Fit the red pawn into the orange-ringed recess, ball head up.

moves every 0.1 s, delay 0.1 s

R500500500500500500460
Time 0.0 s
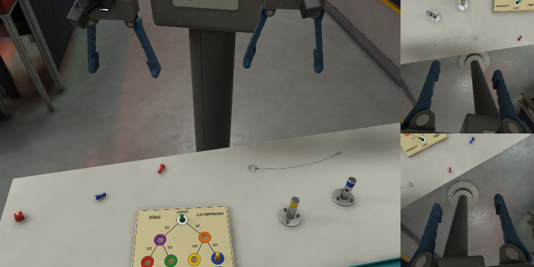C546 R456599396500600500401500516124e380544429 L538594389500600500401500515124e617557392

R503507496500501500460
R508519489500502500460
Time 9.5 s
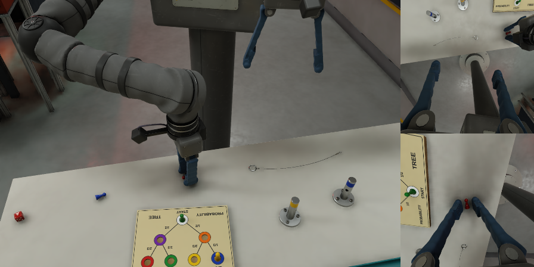C546 R487656368502600500463500593023e412585406 L538594389500600500401500515124e617557392

R499483500508500480500
R499486500512500473500e470527521
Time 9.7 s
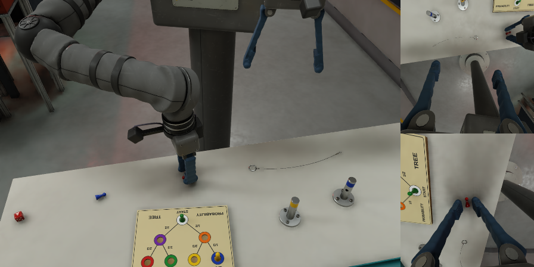C546 R487653368509599503463500593023e409586408 L538594389500600500401500515124e617557392

R500490500513500468500
R500491500513500467500
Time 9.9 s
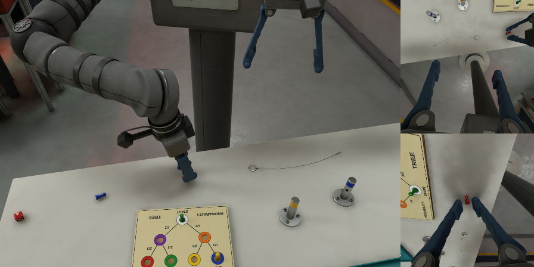C546 R487651368526596511463499593023e404591411 L538594389500600500401500515124e617557392

R500492499513500466500
R499492499513500466500
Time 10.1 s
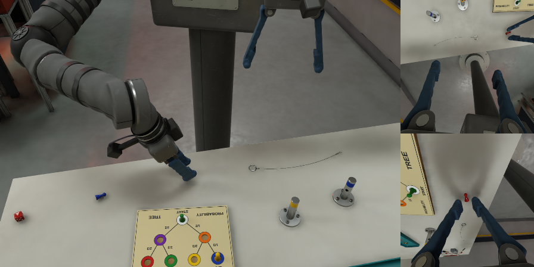C546 R487650368542589517463499593023e400596415 L538594389500600500401500515124e617557392

R499493499513500466500
R499494499513501466500
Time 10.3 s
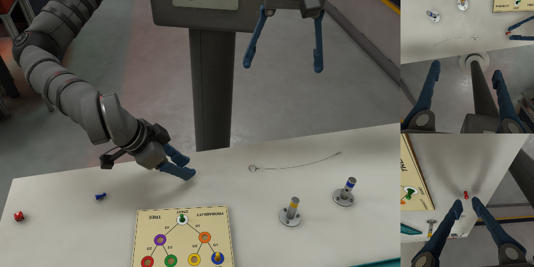C546 R487649368558578524463499593023e399601419 L538594389500600500401500515124e617557392

R500495499513501466500
R500498499513501467500
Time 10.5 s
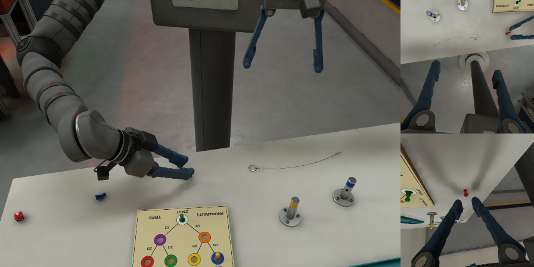C546 R487648368571564529463500593023e399606421 L538594389500600500401500515124e617557392

R500501499512500469500
R499502499509500476500
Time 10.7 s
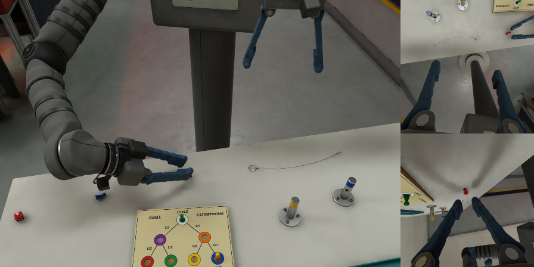C546 R487648368581549533463500593023e401610423 L538594389500600500401500515124e617557392

R499502500505501485500
hold
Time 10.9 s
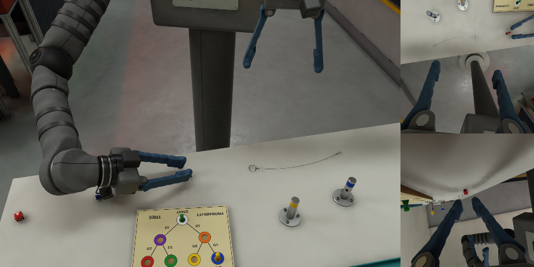C546 R487648367586538534463500593023e403613423 L538594389500600500401500515124e616557392

hold
hold
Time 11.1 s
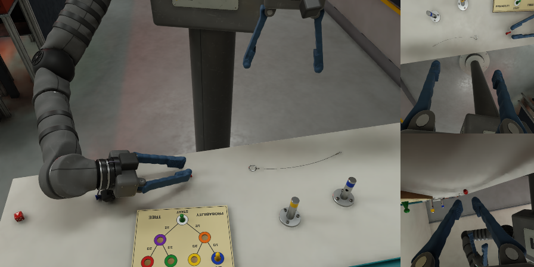C546 R487648368587536534464500593023e403614424 L538594389500600500401500515124e616557392

hold
R500508500500501500500
R500515500500502500500
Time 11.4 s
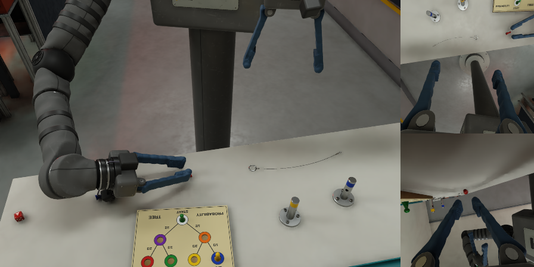C546 R487648368587536534464500593023e403614424 L538594389500600500401500515124e617557392

R500518501
R500516501
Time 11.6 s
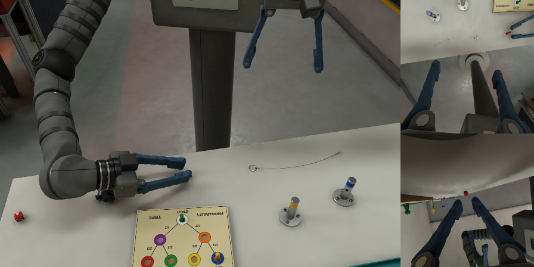C546 R487651368587536533465500594023e403615424 L538594389500600500401500515124e617557392

R500510500
hold
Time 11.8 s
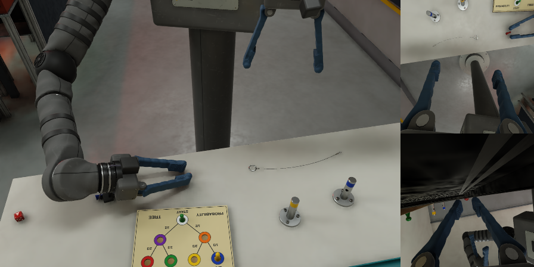C546 R487653368588536532465500594023e403616425 L538594389500600500401500515124e617557392

hold
hold
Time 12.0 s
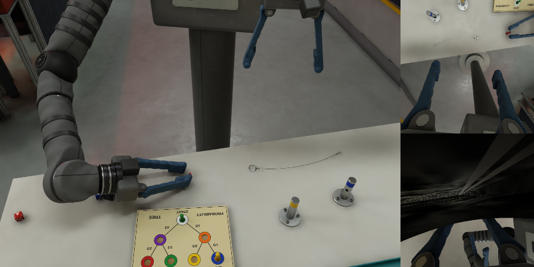C546 R487654368588535532465500594023e404616425 L538594389500600500401500515124e616557392

R500502500500500500490
R500502500500500500490
R500502500500500500490
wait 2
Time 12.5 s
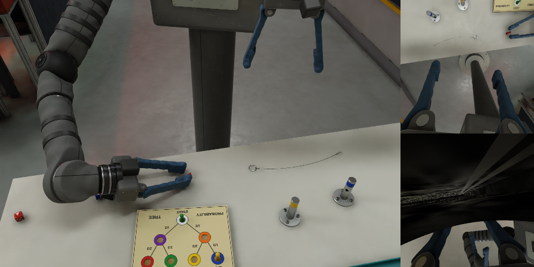C546 R487654368588535533465500594021e404616425 L538594389500600500401500515124e617557392

R500502499500501501492
hold
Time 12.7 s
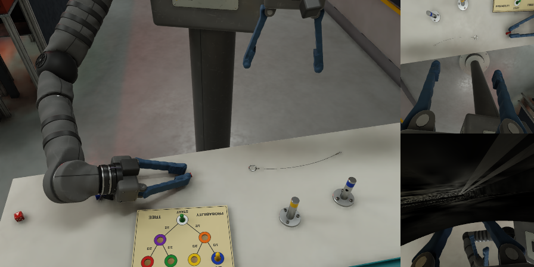C546 R487654368588535532465500594009e404616425 L538594389500600500401500515124e617557392

hold
R500499500
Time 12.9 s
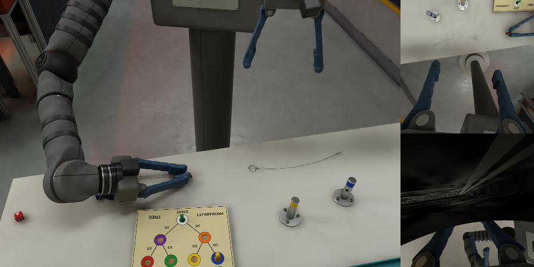C546 R487654368588536532466500594007e403616425 L538594389500600500401500515124e617557392

R500496500
R500488500
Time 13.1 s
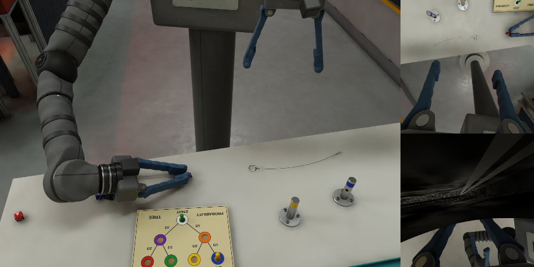C546 R487654368588536532466500594007e403616425 L538594389500600500401500515124e617557392

R500478500
R500476500
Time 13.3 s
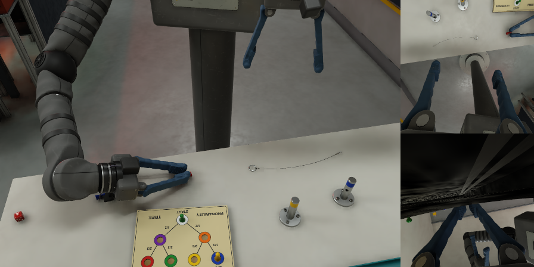C546 R487651368588536532466500594007e402615425 L538594389500600500401500515124e617557392

R500482500
hold
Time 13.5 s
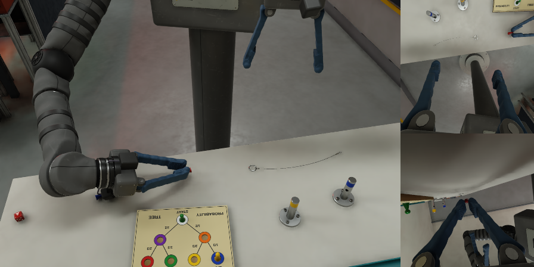C546 R487647368588536532466500594007e401614425 L538594389500600500401500515124e617557392

hold
hold
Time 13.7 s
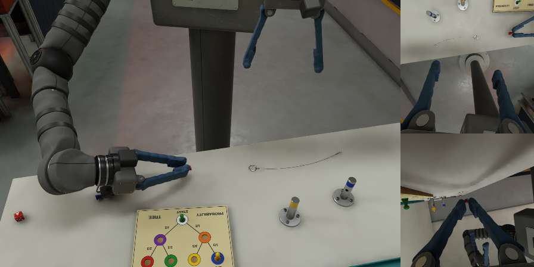C546 R487646368588536532466500594007e401614425 L538594389500600500401500515124e617557392

hold
R502491495494499504500
R503484490488498509500
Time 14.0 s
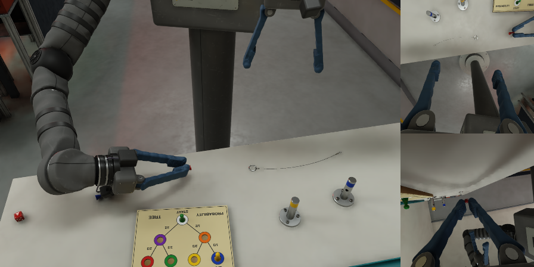C546 R487646368588536532466500594007e401614425 L538594389500600500401500515124e617557392

R505481484480497516500
R506485481475496521500e495473486
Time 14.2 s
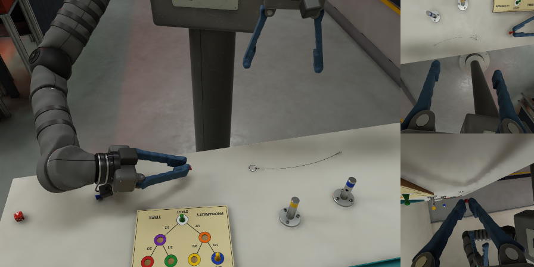C546 R487644366585543530465505593007e400610423 L538594389500600500401500515124e617557392

R506490478471495524500
R507493476470493526500
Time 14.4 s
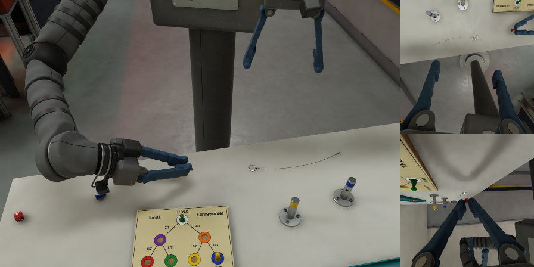C546 R488642363579556525462513591007e399606421 L538594389500600500401500515124e616557392

R507495474471491527500
R507497473473490529500
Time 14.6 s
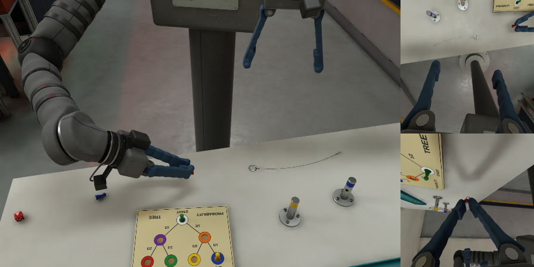C546 R489640359569570517456522587007e400600417 L538594389500600500401500515124e616557392

R507498471474489530500
R508499471475488531500
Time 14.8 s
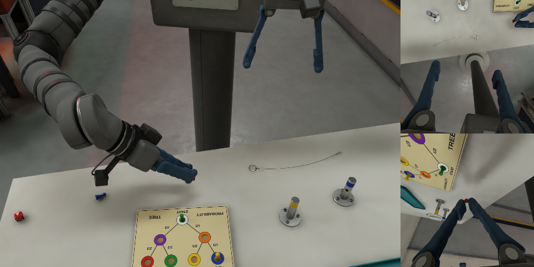C546 R491640355556582510447527581007e403593413 L538594389500600500401500515124e616557392

R507500470477487531500
R507502471479487532500
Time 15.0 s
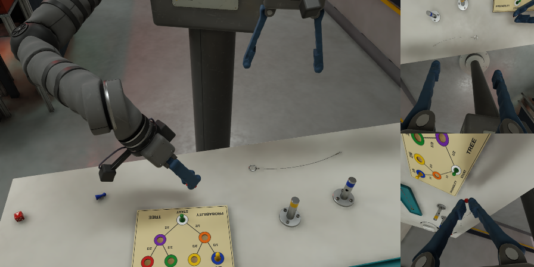C546 R492640350542591501437528573007e408586408 L538594389500600500401500515124e616556392

R507503471481486533500
R507504471482486534500
